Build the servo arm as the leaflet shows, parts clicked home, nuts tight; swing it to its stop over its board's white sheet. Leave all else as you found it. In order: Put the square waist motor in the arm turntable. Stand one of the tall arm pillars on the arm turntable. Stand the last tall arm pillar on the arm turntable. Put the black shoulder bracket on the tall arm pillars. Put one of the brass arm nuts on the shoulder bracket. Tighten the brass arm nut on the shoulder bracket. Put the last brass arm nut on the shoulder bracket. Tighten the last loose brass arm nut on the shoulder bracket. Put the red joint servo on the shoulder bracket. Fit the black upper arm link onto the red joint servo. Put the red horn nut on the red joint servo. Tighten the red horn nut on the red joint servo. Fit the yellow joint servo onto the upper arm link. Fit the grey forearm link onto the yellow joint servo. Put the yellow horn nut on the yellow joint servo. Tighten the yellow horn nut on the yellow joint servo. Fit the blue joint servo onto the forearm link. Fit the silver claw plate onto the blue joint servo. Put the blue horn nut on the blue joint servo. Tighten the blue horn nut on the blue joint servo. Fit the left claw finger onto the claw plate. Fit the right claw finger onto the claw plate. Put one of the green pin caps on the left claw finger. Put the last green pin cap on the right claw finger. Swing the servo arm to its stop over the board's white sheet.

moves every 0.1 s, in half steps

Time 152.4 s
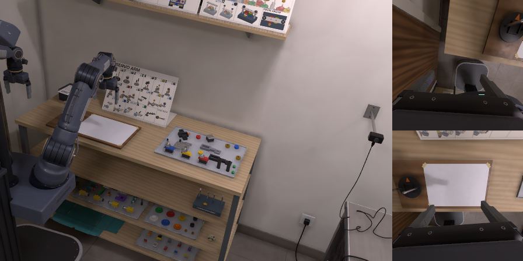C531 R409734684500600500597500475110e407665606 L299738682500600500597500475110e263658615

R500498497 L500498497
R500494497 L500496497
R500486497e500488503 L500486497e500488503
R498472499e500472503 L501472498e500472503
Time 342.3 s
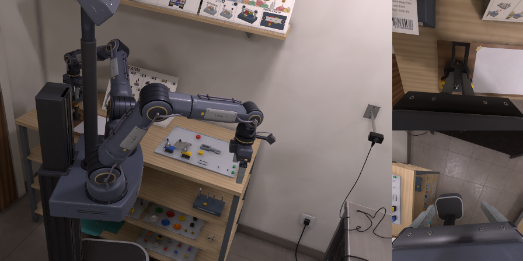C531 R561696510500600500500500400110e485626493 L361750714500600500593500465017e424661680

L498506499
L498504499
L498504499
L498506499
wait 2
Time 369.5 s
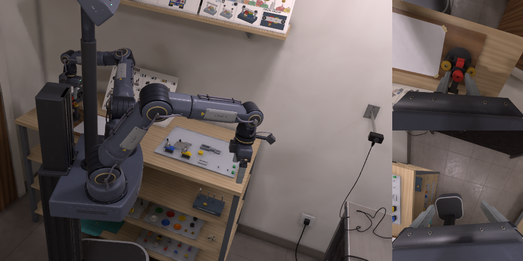C531 R561696510500600500500500400110e485626493 L358747707500600500402500517034e432674687

L498500499500396500500
L498498499500396500500e504516505
L500498497501402498500
L498500499500438500500
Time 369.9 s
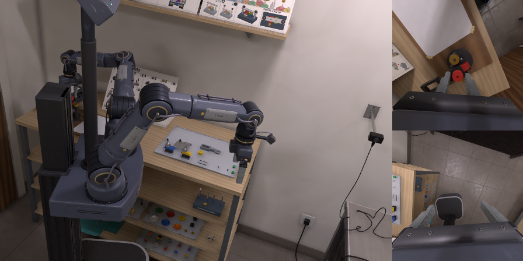C531 R561695510500600500500500400110e485626493 L358747707500600500423500436034e433678688

L498500496500480500500
L500498497
L498498499500500500480
L498498499
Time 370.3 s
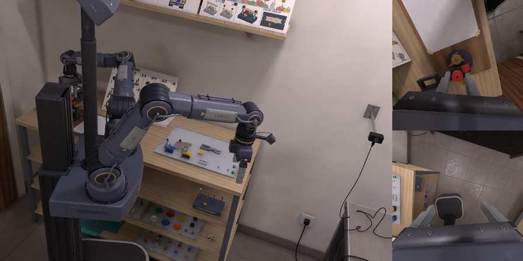C531 R561696510500600500500500400110e485626493 L358747707500600500429500429034e433678688

hold
hold
hold
hold
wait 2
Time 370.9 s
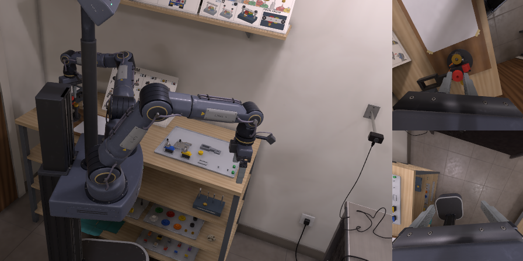C531 R561696510500600500500500400110e485626493 L358747707500600500429500430026e433678688

L500498497500544500500
L500498497500588500500e500490497
L500498497501602498500
L500498497501604498500e495490496
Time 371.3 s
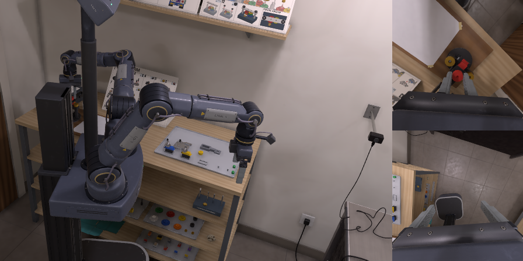C531 R561696510500600500500500400110e485626493 L358747707500600500401500483026e432676687

L500498497500604500500
L500498497500604500500
L500498497500602500500
L500498497500604500500e495488496
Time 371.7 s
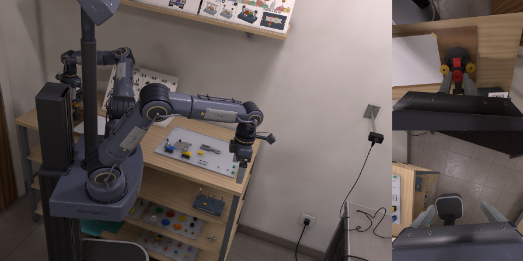C531 R561695510500600500500500400110e485626493 L358747707499600500418500558026e432672686

L500498497498606499500
L500498497498604499500
L500498497500604500500
L500498497500606500500e495486494
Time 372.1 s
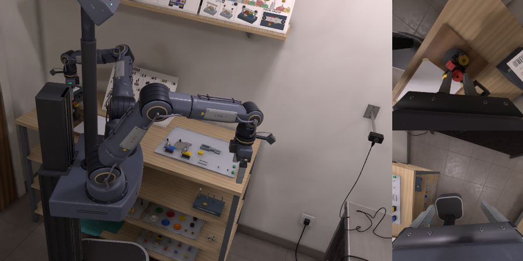C531 R561696510500600500500500400110e485626493 L358747707499600500483500599026e430669685

L500498497498604499500
L500498497498606499500
L500498497500604500500
L500498497500602500500e495488494
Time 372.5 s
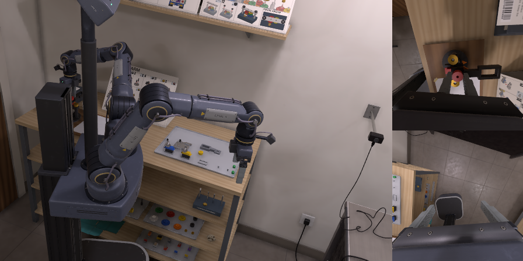C531 R561696510500600500500500400110e485626493 L358747707499600501558500582026e429665683

L500500497498604499500
L500500497498604499500
L500500497500604500500
L500500497500602500500
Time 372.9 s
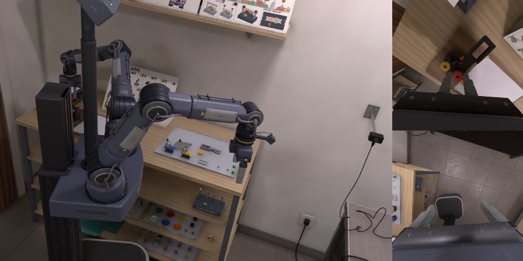C531 R561696510500600500500500400110e485626493 L358747707500600500599500517026e427662681

L500500497500604500500
L500500497500604500500e493488492
L498500496500606500500
L498500496500606500500
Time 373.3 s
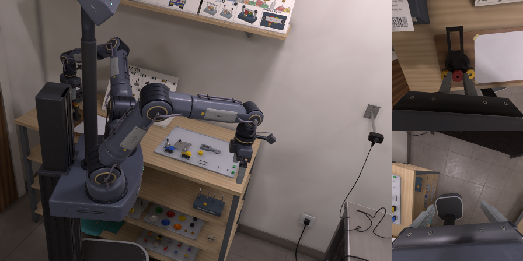C531 R561696510500600500500500400110e485626493 L358747707500600500581500442026e424659679

L498500496500604500500
L500500497500602500500
L500500497500604500500e492490491
L500500497500596500515
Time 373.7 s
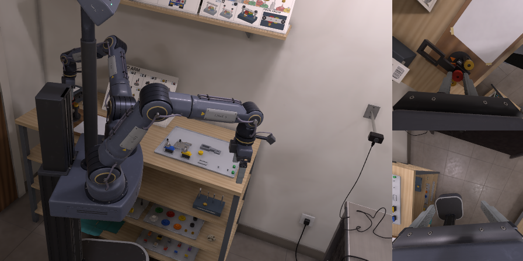C531 R561696510500600500500500400110e485626493 L358747707500600500517500401026e422656676

L498500496500560500508
L498500496500520500500
hold
hold
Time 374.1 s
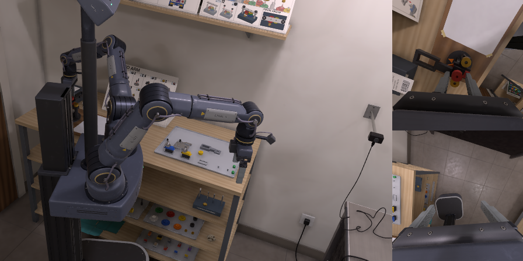C531 R561696510500600500500500400110e485626493 L358748707500600500500500400037e421655676

hold
L500498500501494498500
L500498500501458498500
L500498497500416500500
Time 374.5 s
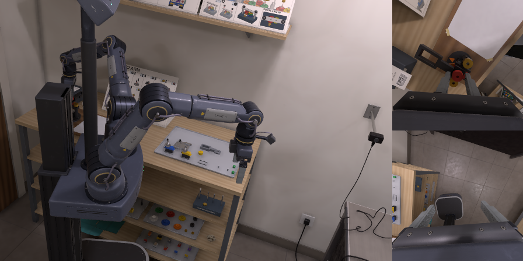C531 R561696510500600500500500400110e485626493 L358748707501600500522500402034e421655676

L500498497500398500500
L498498499500398500500
L498498499500396500500e516518515
L500498497500396500500
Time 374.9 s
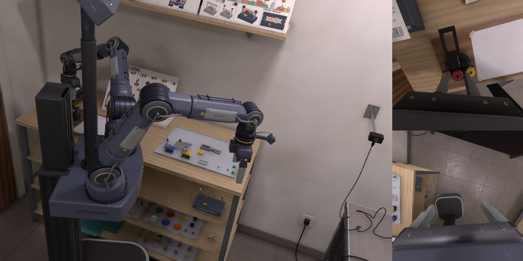C531 R561696510500600500500500400110e485626493 L358747707500600500578500438034e424658678

L500500497500396500500
L498500499500396500500
L498498499500396500500
L500498497500398500500
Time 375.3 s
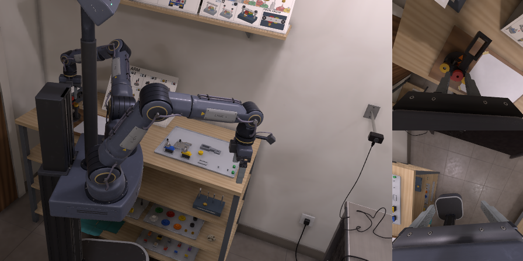C531 R561696510500600500500500400110e485626493 L358747707500600500598500522034e426661681

L500498497500396500500e511520511
L500498497500396500500
L498500499500398500500
L497500498500396500500
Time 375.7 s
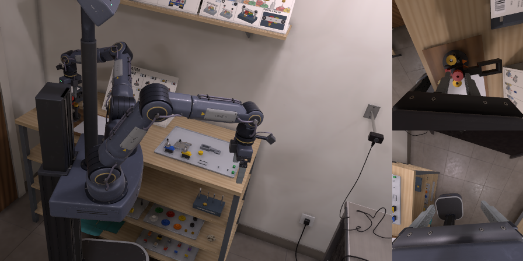C531 R561696510500600500500500400110e485626493 L358748707499600499554501584034e429665683

L500498497501396498500e509522512
L500498497503396500500
L500500497500396500500
L498498499500396500500
